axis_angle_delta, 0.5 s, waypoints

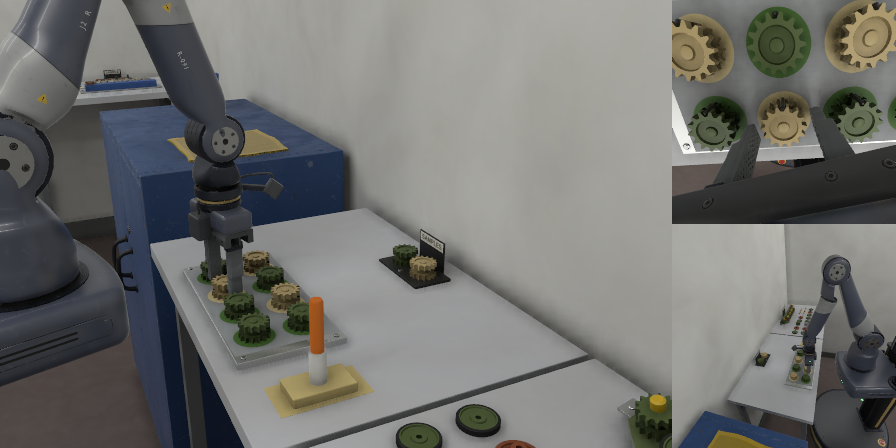R 337 -31 837, -1 0 -100, -4 -100 0, 54. Base. Camera -113 -849 1275, 59 72 -36, 77 -64 -1

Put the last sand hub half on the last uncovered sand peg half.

position: 0.4 -0.6 8.5; rotation: 0.51 0.10 -0.86 0.1; gripper: 8.0
base: 0.0 0.0 0.0
